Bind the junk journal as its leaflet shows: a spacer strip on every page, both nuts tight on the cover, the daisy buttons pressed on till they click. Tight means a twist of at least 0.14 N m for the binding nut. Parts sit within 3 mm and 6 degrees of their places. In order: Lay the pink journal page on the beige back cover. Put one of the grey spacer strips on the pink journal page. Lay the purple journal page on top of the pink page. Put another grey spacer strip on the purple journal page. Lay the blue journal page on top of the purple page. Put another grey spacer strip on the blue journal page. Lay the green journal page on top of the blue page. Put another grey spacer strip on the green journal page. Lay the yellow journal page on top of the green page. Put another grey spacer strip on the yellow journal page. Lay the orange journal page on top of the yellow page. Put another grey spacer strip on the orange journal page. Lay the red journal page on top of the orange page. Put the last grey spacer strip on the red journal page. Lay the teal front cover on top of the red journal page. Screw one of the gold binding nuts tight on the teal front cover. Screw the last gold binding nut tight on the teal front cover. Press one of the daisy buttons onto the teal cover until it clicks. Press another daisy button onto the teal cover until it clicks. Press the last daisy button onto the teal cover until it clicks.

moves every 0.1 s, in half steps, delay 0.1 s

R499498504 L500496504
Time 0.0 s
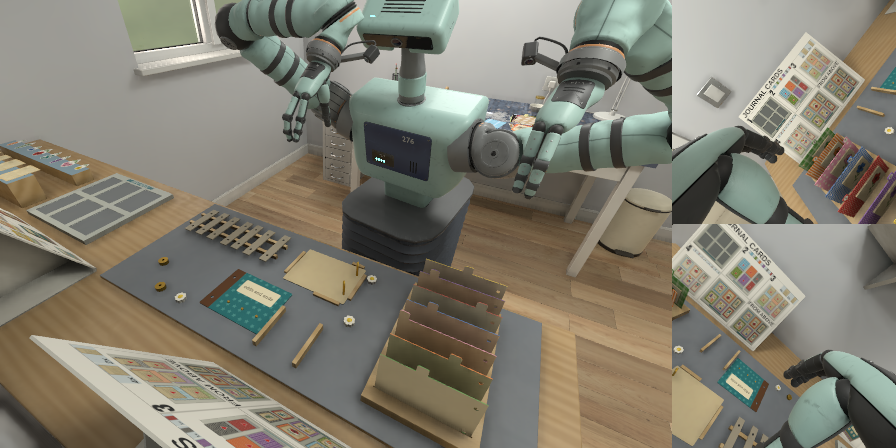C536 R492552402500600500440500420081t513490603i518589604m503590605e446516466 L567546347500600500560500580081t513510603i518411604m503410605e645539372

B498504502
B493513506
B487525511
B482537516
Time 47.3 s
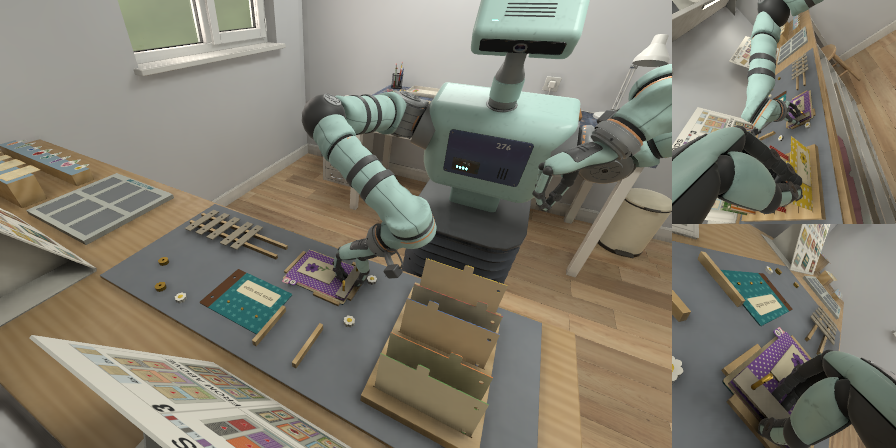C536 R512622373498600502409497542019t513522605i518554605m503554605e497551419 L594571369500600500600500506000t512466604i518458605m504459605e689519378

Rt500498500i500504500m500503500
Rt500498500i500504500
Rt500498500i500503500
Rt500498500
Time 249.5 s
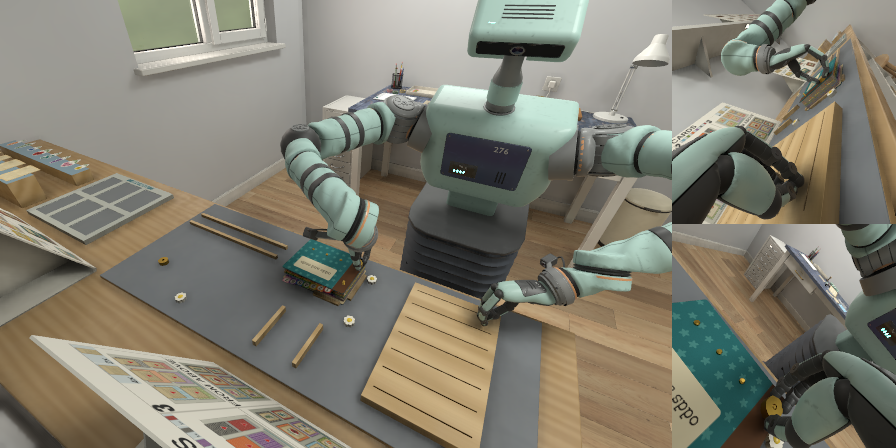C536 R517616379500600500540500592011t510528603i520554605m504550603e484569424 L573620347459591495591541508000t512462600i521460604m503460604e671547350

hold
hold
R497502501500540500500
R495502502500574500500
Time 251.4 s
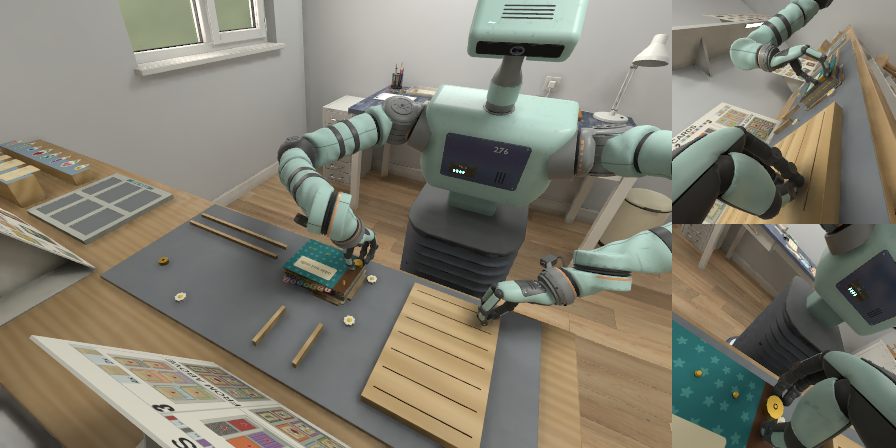C536 R516616379500600499572500570026t512521604i520559605m505559605e481578430 L573620347459591495591541508000t511462600i521460604m503460604e671547350

R499500504
R499496504
R500492504t500502500i501501500
R500490506500494500500t499509499i500496499m500497499
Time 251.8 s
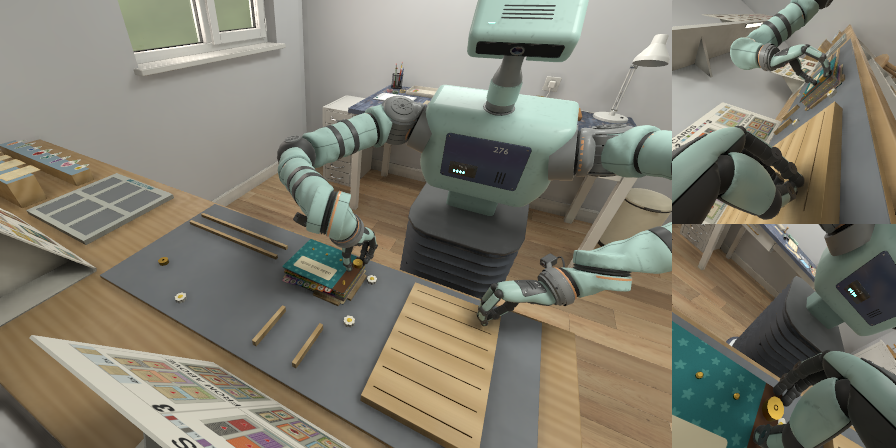C536 R516616380500600500572500570033t514515604i519562606m505559605e481578430 L573620347459591495591541508000t511462600i521460604m503460604e671547350

R500492504499456502500t500515497i500492498m500495498
R502496501501416503500t499501500i500498500m500501500
R502496501502400501500 Lm499498502
R502496501500396500500
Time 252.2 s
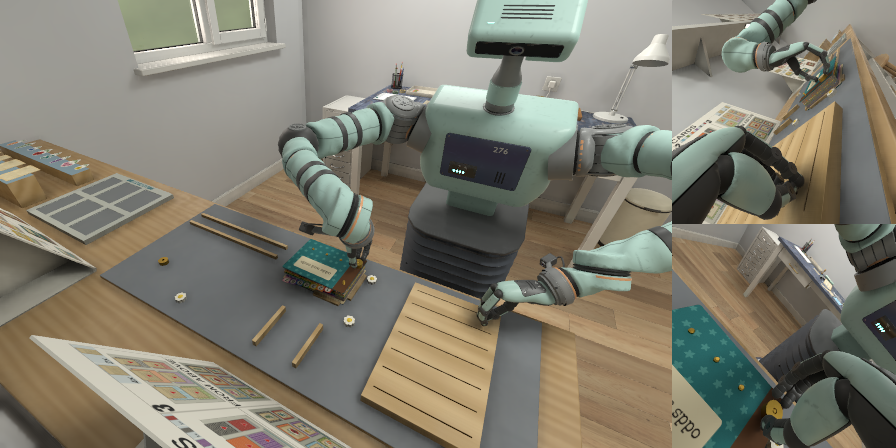C536 R516615380500600499536501593020t513524603i520557605m505557604e483569425 L573620347459591495591541508000t511462600i521460604m503460604e671547350

R499496502500394500500 Lt498504501
R499496502501394503500
R500496500501394503500e524450488
R502496501500396500500
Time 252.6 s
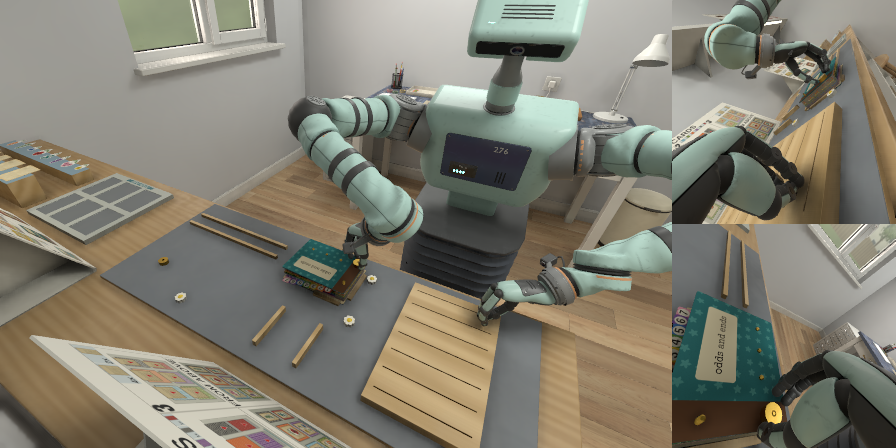C536 R516615380499600500458500591027t513520604i520559605m505559605e490552418 L573620347459591496591541508000t511462600i520460604m502460604e671547350

R501498503500396500500
R499498502500396500500 Li499501499
R500496500500396500500
R500496500500398500500 Lt498504501
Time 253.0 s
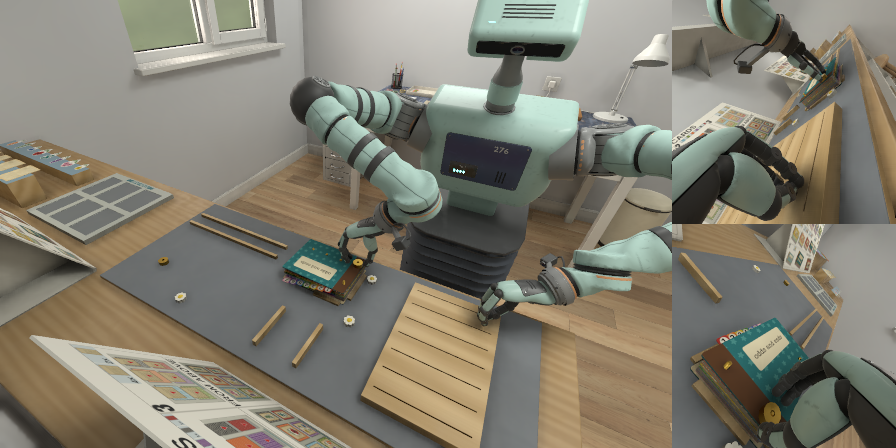C536 R516615380500600500409500542027t513520604i520559605m505559605e491543420 L573620347459591496591541508000t511462600i520461604m502460604e671547350

R499498502500396500500e467490547
R499498502500396500500 Li500501500
R499498502500398500500 Lm500499501
R499498502500396500500
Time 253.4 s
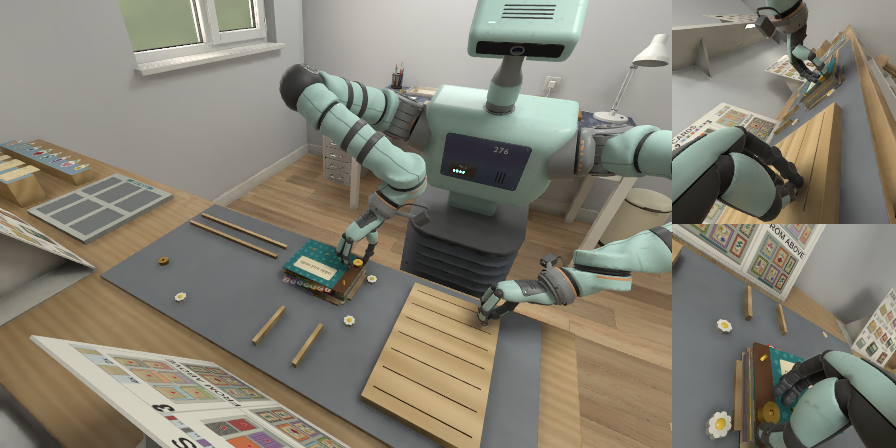C536 R516615380499600500411499455027t513519604i520559605m505559605e485540431 L573620347459591496591541508000t511463600i520461604m503460604e671547350

R499498502501396498500
R499498502501396498500 Lt498503501
R499498502501396498500
R497500501499404497500
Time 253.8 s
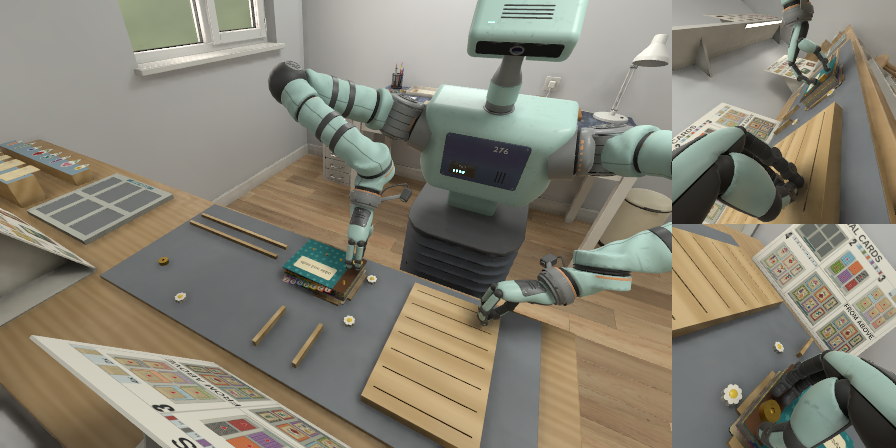C536 R516615380498600501471500404027t513519604i520559605m505559605e476542450 L573620347459591495591541508000t511463600i520461604m503460604e671547350

R496504499497442497500
R497510497499482497500
R500508500501498498500
hold
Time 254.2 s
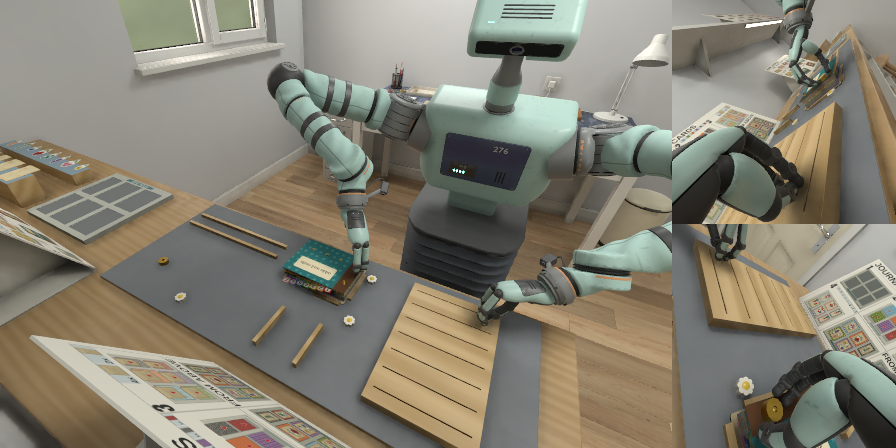C536 R516616380499600500507500400027t512519604i520559605m505559605e474544459 L573620347459591495591541508000t511463600i520461604m503460604e671547350

hold
hold
R499504497501502496500
R498504495t501499501
hold
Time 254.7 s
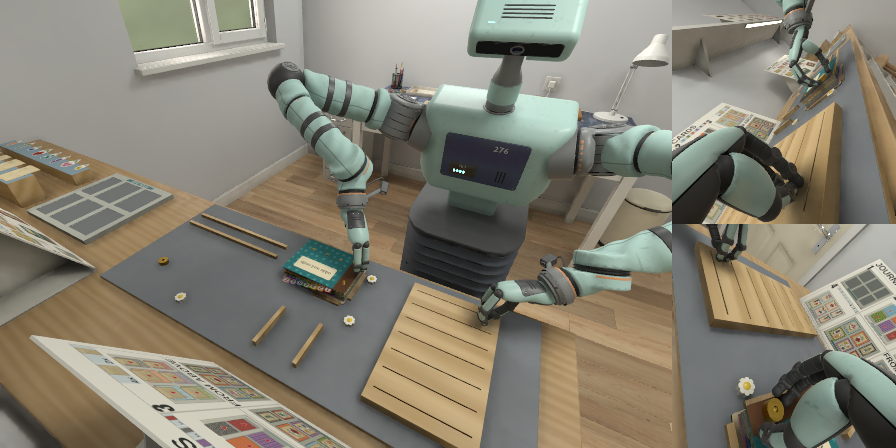C536 R516616380499600500508500400027t512520604i520559605m505559605e474544459 L573620347459591495591541508000t511463600i520461604m503460604e671547350

hold
Rt502502500
hold
Rt501505500i500498500m500498500
Rt501506500i500492500m500492500
Ri500491500 Li499501499
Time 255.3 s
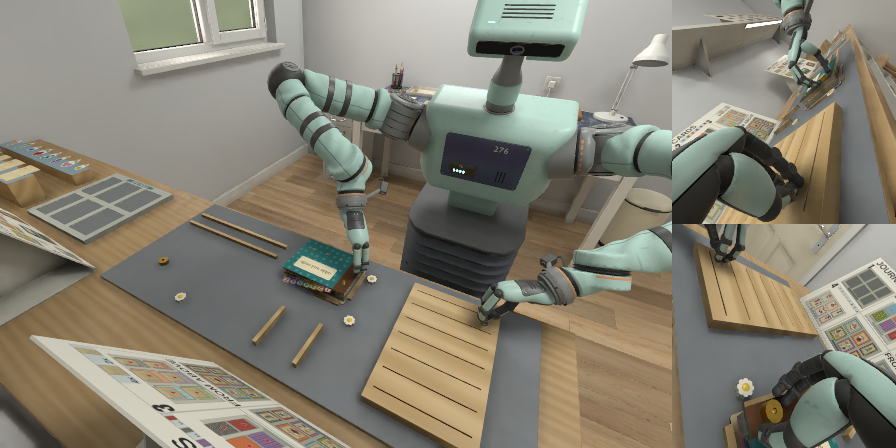C536 R516616380500600500508500400028t512518605i520559605m505559605e474544459 L573620347459591495591541508000t511463600i520461604m503460604e671547350

Rt501507499i500495500m500495500
Rt501508499i500498500m500496500
Ri500501500
Rm500499500 Lt498503501
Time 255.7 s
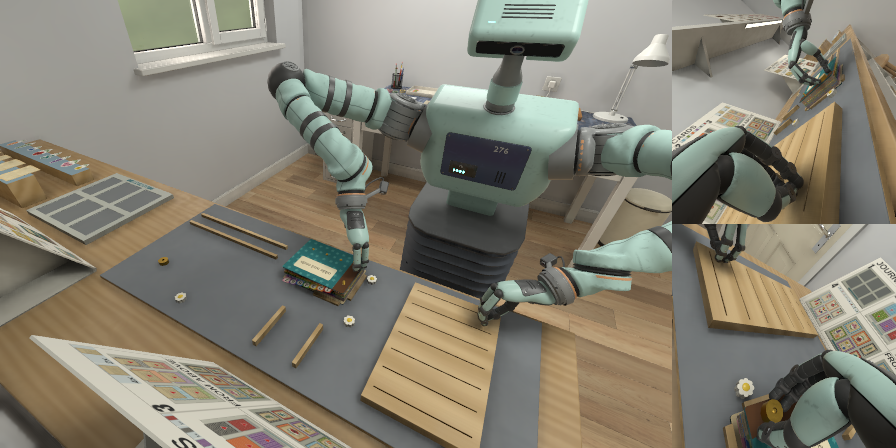C536 R516616380500600500508500400020t512520605i520552606m505552605e474544459 L573620347459591495591541508000t511463600i520461603m503460604e671547350

Rt500507500
Rt500507500 Li500501500
Rt500506499i500497499m500498499
Rt501514496i499493498m500493497
Rt502521492i498489497m500489495
R498506499501510498500t502522492i498490497
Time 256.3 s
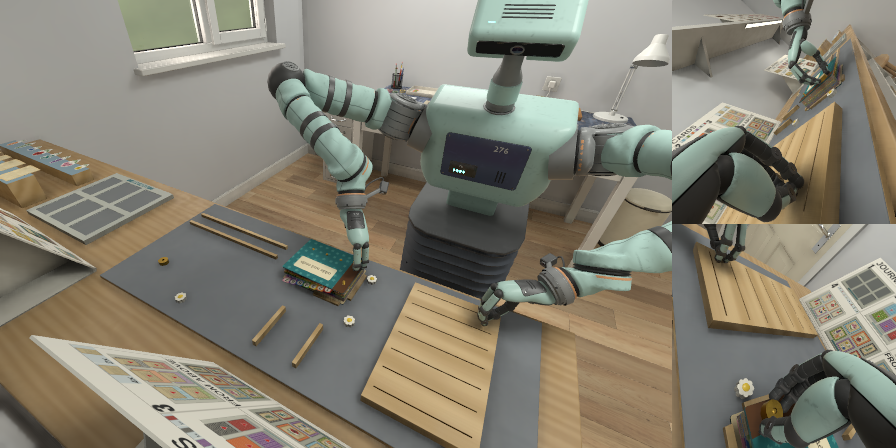C536 R516616380500600500508500400015t512524605i520552605m505551605e474544459 L573620347459591495591541508000t511463600i520461604m503460604e671547350

R499506502501550498500t502523491i498489496m499489495
R499506502500586500500e509500448
R498504499498566499500t505522492m499488495
R498504499500526500500t508522492m499487495
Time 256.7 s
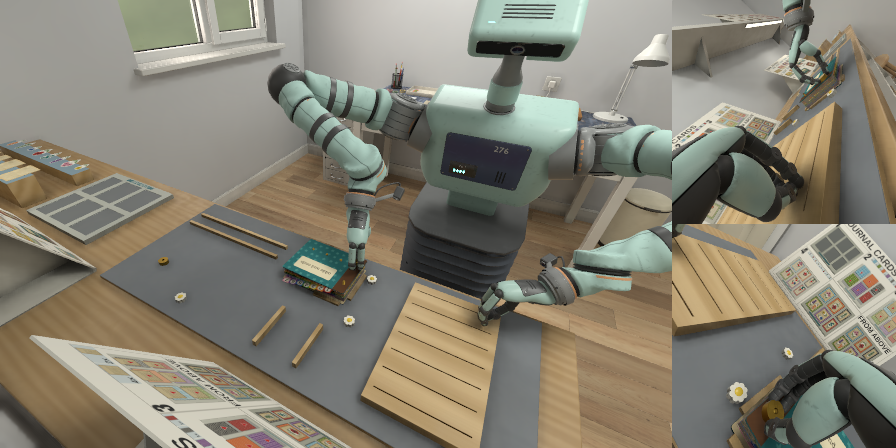C536 R516616380501600500470500405012t508526604i520550605m505551605e475544454 L573620347459591495591541508000t511463600i520461604m503460604e671547350

R497504501500508500500
Rt510521492i498491497m499488495
Rt510520493m500490496
R500504500500508500500t510519494m500492496
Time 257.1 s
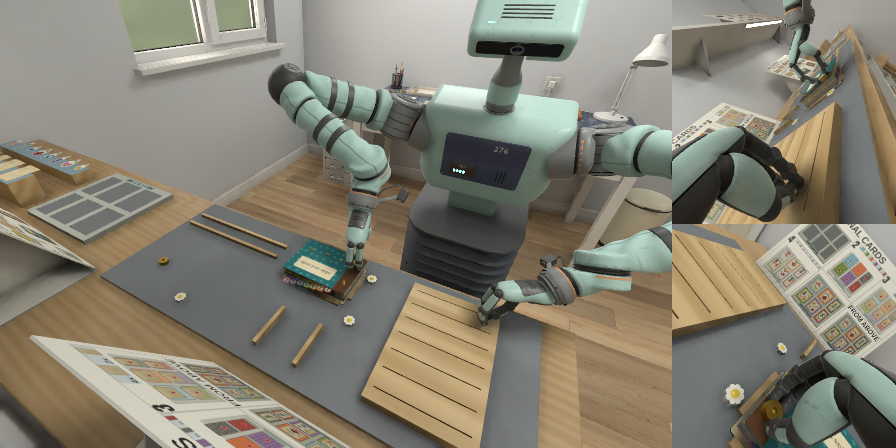C536 R516616380501600500465500406011t508526604i520550605m504549605e475543451 L573620347459591495591541508000t511463600i520461604m503460604e671547350

R500504500503540499500t510518494i499491497
R500504500503570499500
R500504500500554500500t510517495
Rt512517495i497493498m500493497
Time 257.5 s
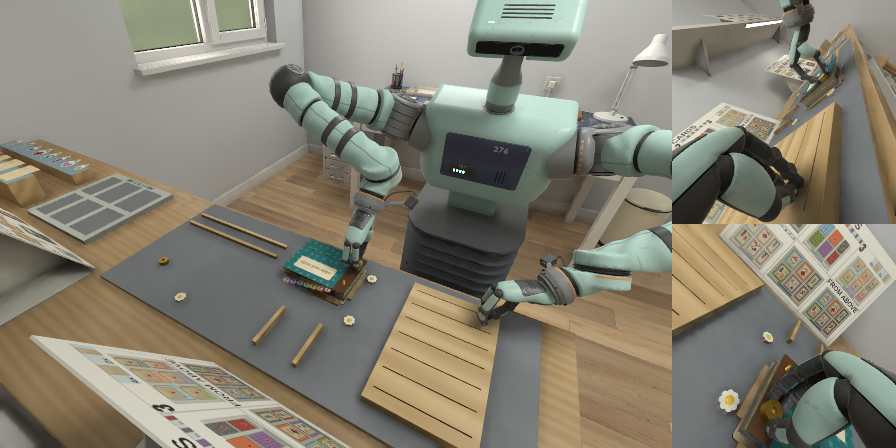C536 R516616380501600500438501421011t507526604i521550605m504549605e477543445 L573620347459591495591541508000t511463600i520461604m503460604e671547350

hold
Rt514516495
R501504498500506500500t513515495
R501504498503536499500t513515496
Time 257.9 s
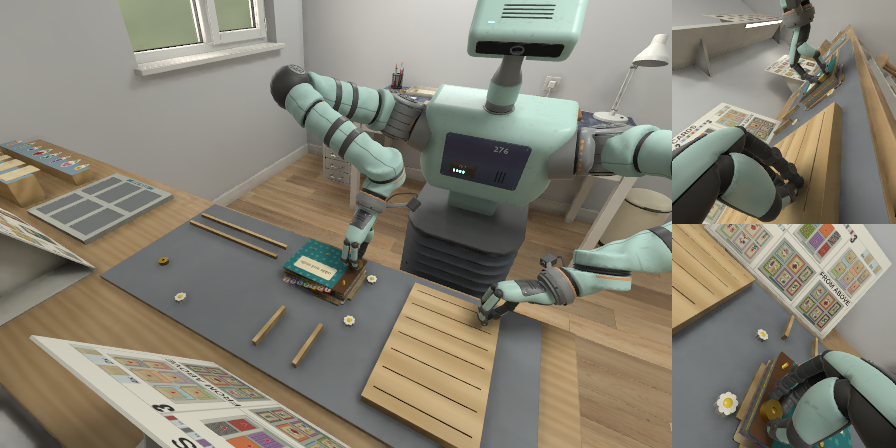C536 R516616380501600499435500424011t507526604i520550605m504549605e478542443 L573620347459591495591541508000t511463600i520461604m503460604e671547350

R503504499503568499500t512514496m501494498 Lt498503501
R503504497502558501500
R503504497500528500500
Rm500494497
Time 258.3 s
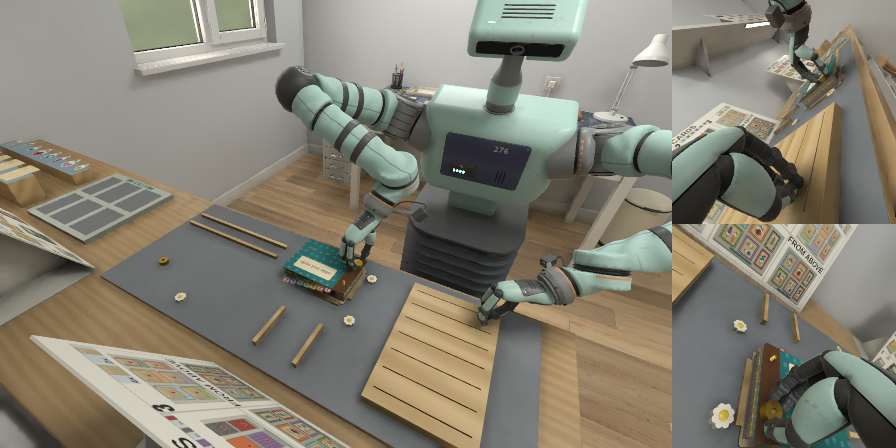C536 R516616380501600500413501450013t511525605i520551605m505549605e482542435 L573620347459591495591541508000t511463600i520461604m503460604e671547350

hold
R503506499500504500500
R501506498500534500500
R501506496503568499500t508517495i498491497m500493497
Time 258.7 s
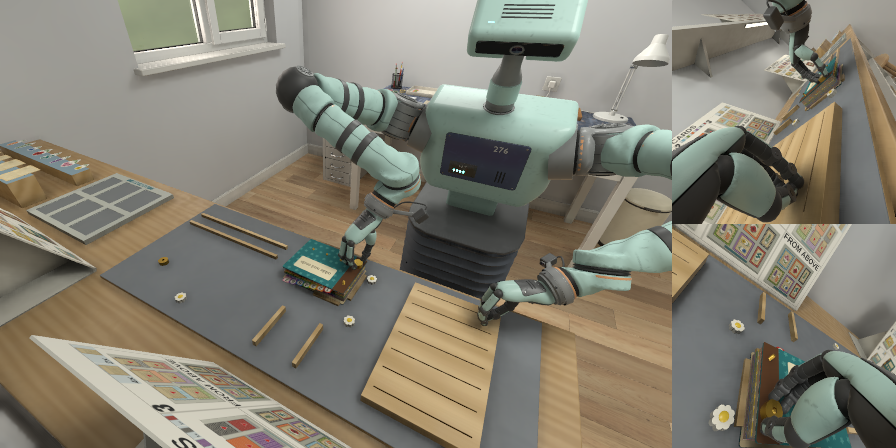C536 R516616380500600500411500454013t512525605i520551605m505550605e483541434 L573620347459591495591541508000t511464600i520461604m503460604e671547350

R503504497503558499500t509518494m500492497
R503504499500528500500 Lm500499501
Rt505519493m499490496
Rt499518494i499492497
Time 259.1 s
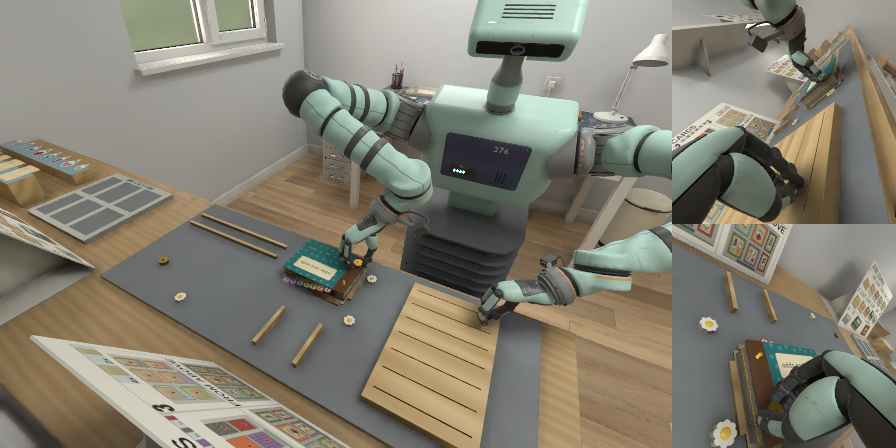C536 R516616379500600500401500484011t520527604i519549605m505550605e487542427 L573620347459591495591541508000t511464601i520461604m503460604e671547350

R502504501t498515495i499493497m500491496
Rt499506499i500497499m500496499
Rt498496501i500501501m501501501
Rt498495501i500503501m501502501
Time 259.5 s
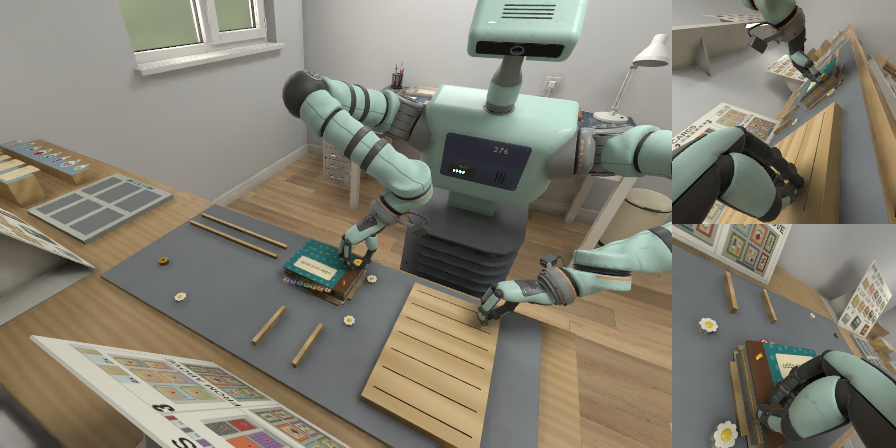C536 R516616379500600500401500484007t522529604i519548604m505550605e487542426 L573620347459591495591541508000t511464601i520461604m503460604e671547350

Rt498495500i500503500m501503500
Rt498496500i500504500m500503500
Rt498495500i500507500m500506500
Rt496495501i500510501m500508501
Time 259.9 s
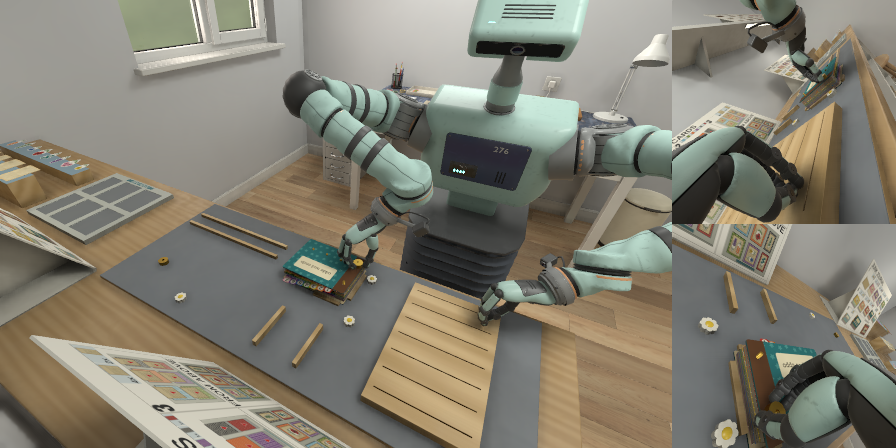C536 R516616379500600500401500484015t520524604i520550604m505553604e487542426 L573620347459591495591541508000t511464601i520461604m503460604e671547350

Rt495496500i500512501m500509501
Rt495498500i500511501m501508501
Rt496499500i501510501m501507501
Ri501508501
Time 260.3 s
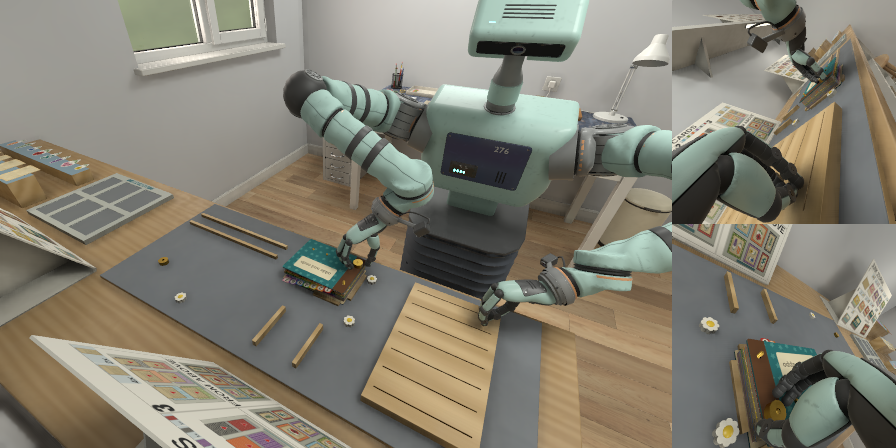C536 R516616379500600500401500484026t515520604i519558604m505560604e487542426 L573620347459591495591541508000t511464601i520461604m503459605e671547350

hold
R497502501t499500500 Li499501500
R497498503m500502502
R497494503
R499492504498498499500i501501501m500500501
R501492503498468499500i500496500m500499500 Li500501499
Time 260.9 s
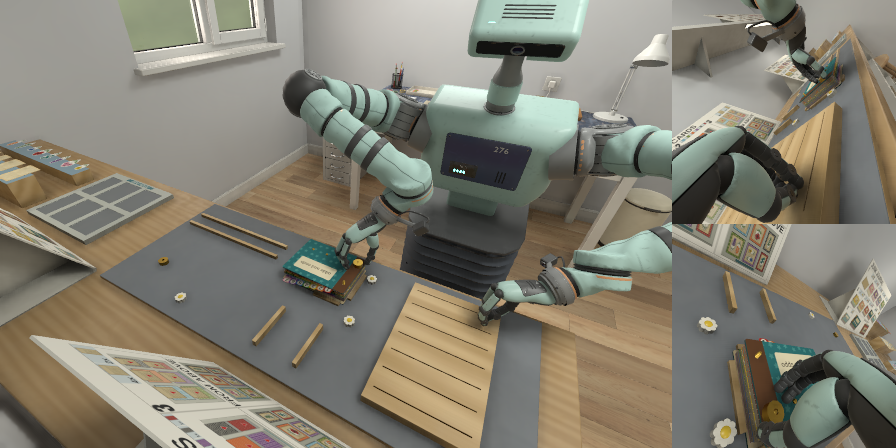C536 R516615380501600500401501484032t513520605i520565605m506563606e487541427 L573620347459591495591541508000t510464601i519461604m503460604e671547350

R502494501500432500500i500494500m500497499 Lt500492497i499507496m500502499
R499498502500412500500m500497499 Lt503480490i498514492m501506496
R499498502500406500500 Lt505472484i496518490m501510494
R499498502498406499500 Li497514492
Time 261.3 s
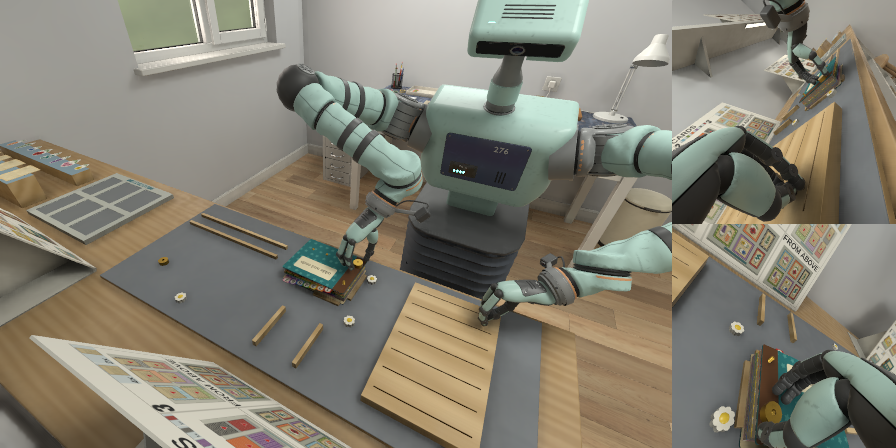C536 R516615380500600500417500444028t513519605i520560606m506561605e482541436 L573620347459591496591541508000t511461600i519465602m502460604e671547350

R499500502498408499500 Li498515490
R499504502498438499500 Lt505475485i499516490
R499510502498476499500 Li499515490
R500510500 Lt506474485
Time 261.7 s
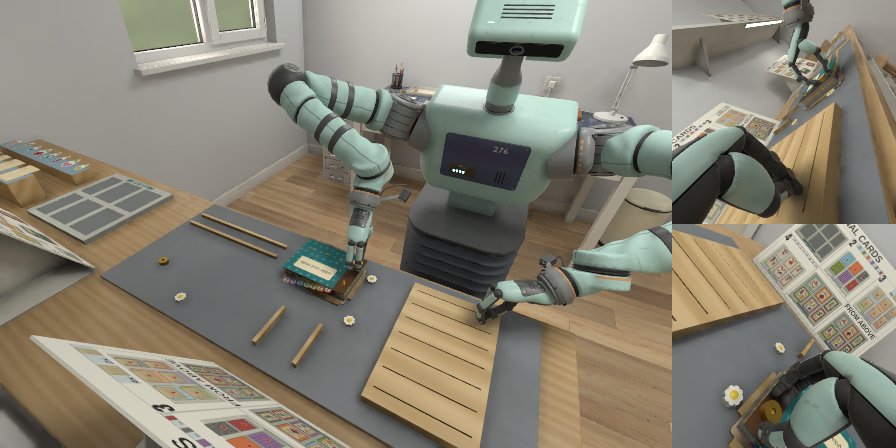C536 R516615380500600500462500407028t513519605i520559606m506560605e475543451 L573620347459591496591541508000t510460600i517467602m505458605e671547350

Lt506476485i499513492
Lt505483490i500509495m498509496
Lt504491494i501505498m498506498
Rm499499500 Lt503498498i502500500m498503499
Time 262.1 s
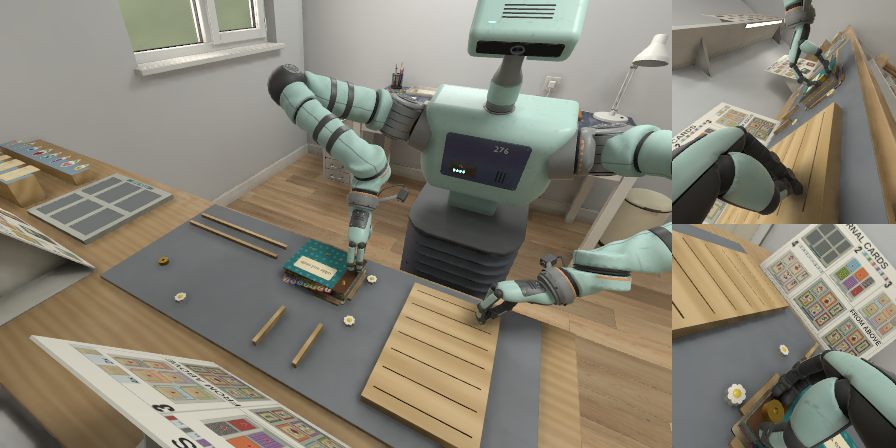C536 R516616380500600499468499405027t512520604i520559606m506560605e475544452 L573620347459591496591541508000t510459601i517466602m505457605e671547350

Lt503505501i504495502m500500501
hold
Ri499499499 Lt502504501i503495502
hold
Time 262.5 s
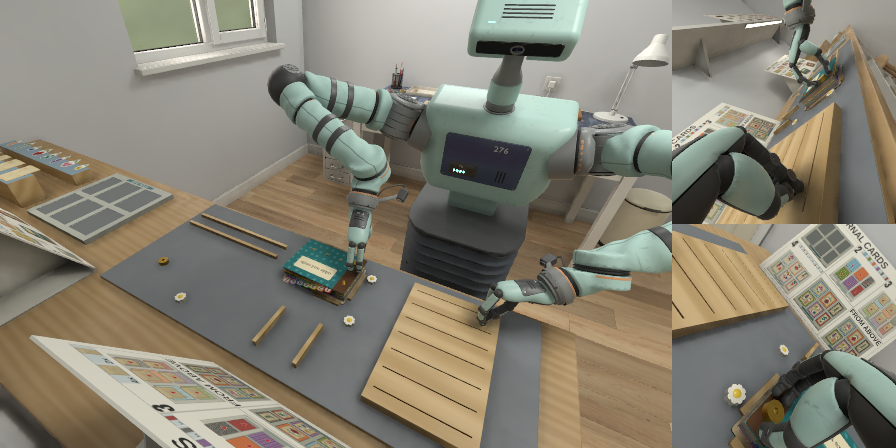C536 R516616380500600499468499405027t512520604i520559606m505559605e475544452 L573620347459591496591541508000t510462601i518465603m502457605e671547350

Rm501500500
Ri500501500 Li502496502
R498506499502500501500
Rt501499501i501501501 Lt501503501m500500501
R497506501500502500500m500501501
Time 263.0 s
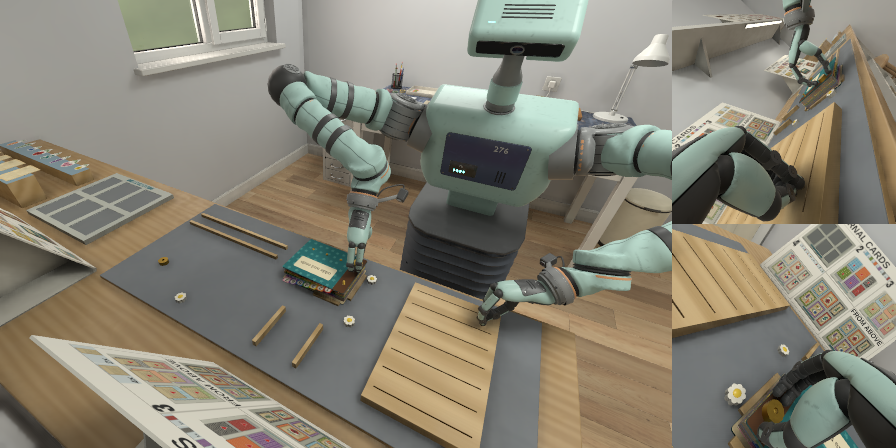C536 R516616380500600500468500405027t513519604i519559605m506558605e475544452 L573620347459591495591541508000t511463601i520461604m502458605e671547350

hold
Lt500498499i500502499m500501500
Rt500505500i500495500m500496500 Lt502485494i497512495m501506497
Rt500506500i500494500m500495500 Lt505474486i497518491m501511494
Ri500494500m500495500 Lt506472484i498520488m502512493
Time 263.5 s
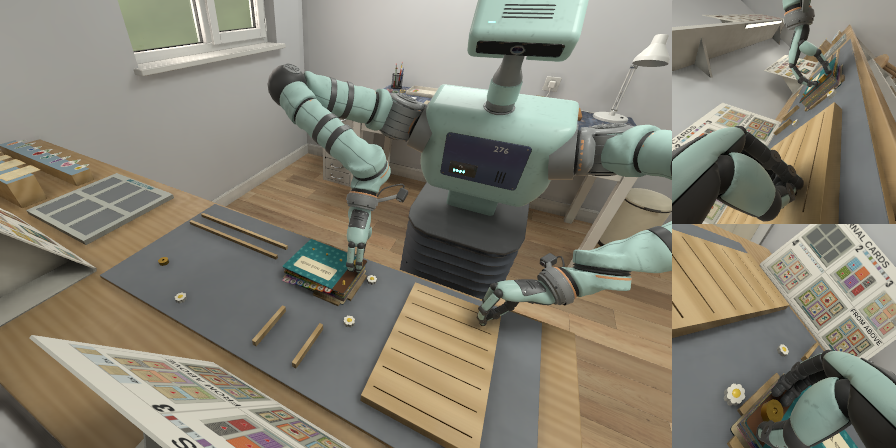C536 R516616380500600500468500405025t513520605i520557606m506557605e475544452 L573620347459591495591541508000t509462600i516461604m503458605e671547350

R498508499t500507499i500494500m500495500
Rt500508499i500495500m500495500 Li501517489
Rt500507498i499498499m500498499 Lt508475485i500511493m500515492
Rt501516495i498494497m499494497
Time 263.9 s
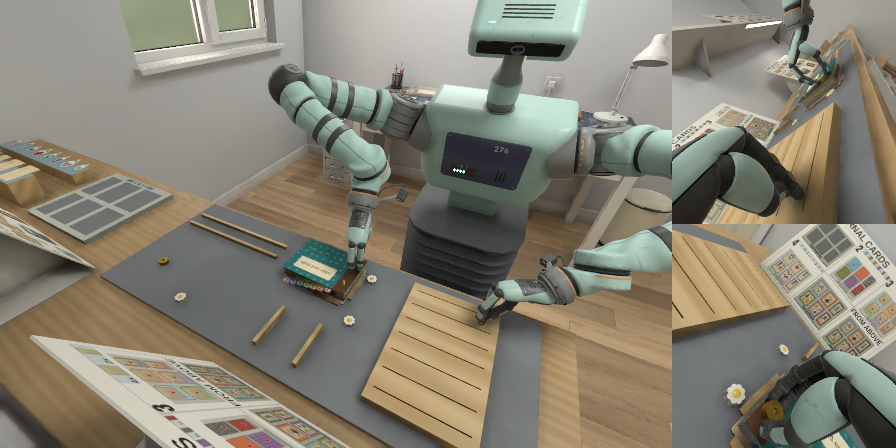C536 R516616380500600500468500405017t513523605i520552606m506552606e475544452 L573620348459591495591541508000t508458600i516471599m503455606e671547350

Rt502525490i498489495m499491495 Lt508477486i500508494m501515492
R497508501500518500500t503528488i498487495m499489494 Lt506483492i501504497m500512494
R497506501500564500500 Lt505490497i501500499m500509496
R498506499500584500500m499489495 Lt504498501i502494502m500506498
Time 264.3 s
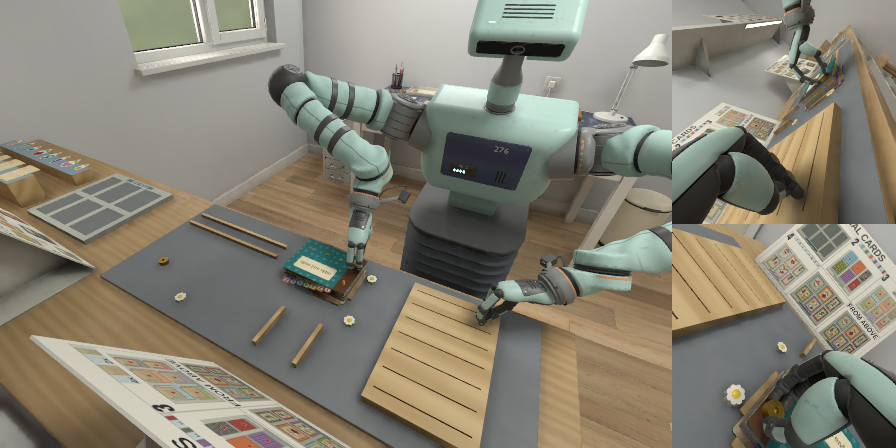C536 R516616380501600500457500410012t511526604i520550605m505551604e475544451 L573620348459591495591541508000t508458601i516470600m502455606e671547350

R498506499499552502500m499488495 Lt503505503i503491503m502503499
Rt509526490 Li504491504
hold
Rt512525490i497490496
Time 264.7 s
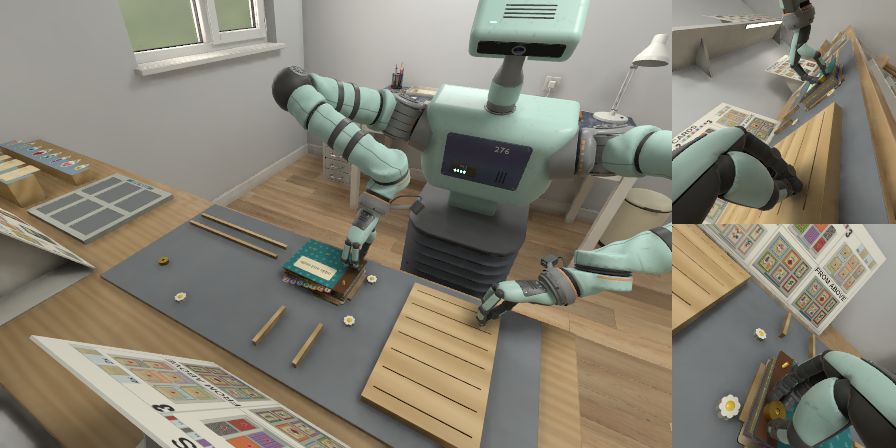C536 R516616380500600499431500427011t506527603i520549604m504552604e479543441 L573620347459591495591542508000t509460602i518464602m503455607e671547350

R497506503501518498500t512524491m501489495 Lt502501500i501499500m500504498
R495506502501554498500 Lt503487493i498509496m501509495
R497506503502568501500t513523491i498491496 Lt506476485i497515492m501514492
R499506502502542501500 Lt506474483i498518490m502515492
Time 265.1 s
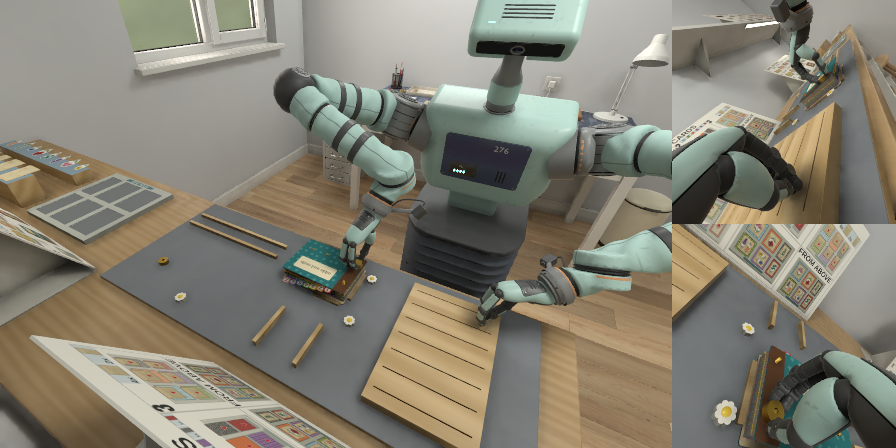C536 R516616380501600500416500446011t506526603i520550604m506551604e481543437 L573620347459591495591541508000t509458601i516463602m502455606e671547350

Rt514522492i498491497m499491496
R499504504500504500500t516522492i498491497 Lt507476484
Ri498490497 Lm500516491
R499506502500504500500t515523491 Lt508475484i499512493
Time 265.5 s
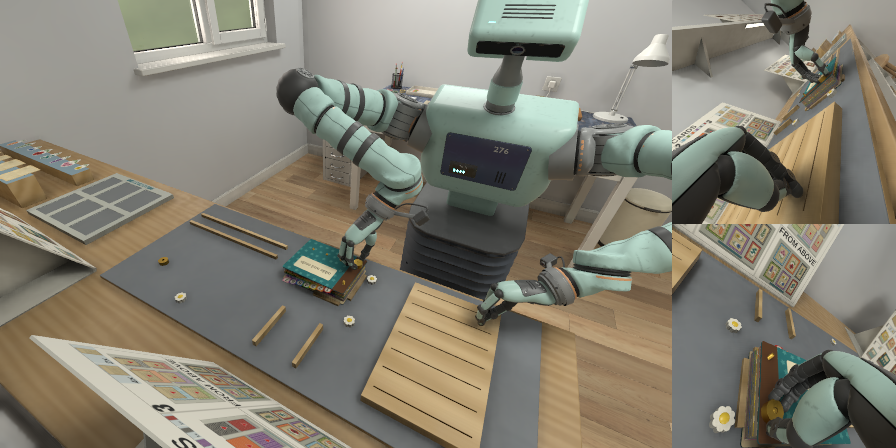C536 R516616380500600500411500455011t507527604i520550604m506551604e483542433 L573620347459591495591541508000t509458601i516469600m504455606e671547350

R500506500500528500500 Lt507475484
R500506500500564500500 Lt505481489i501508495m500513493
R500506500502562501500t515522491i497490496 Lt504488495i501503498m500510496
R499506502502532501500 Lt503496499i502498500m498507497
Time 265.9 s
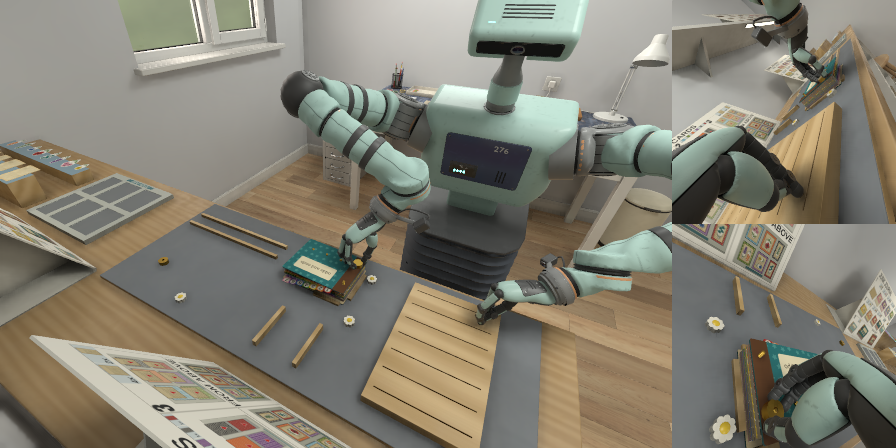C536 R516616380500600499403500476012t510526604i521550605m506551604e486542428 L573620347459591495591541508000t509458601i516469601m505455606e671547350

R499506502t512521492 Lt502504503i503493502m496504499
Lt503505503i504493503m499504499
Rt493516493m499490496
Rt493506497i499496498m499494497 Lt502504501
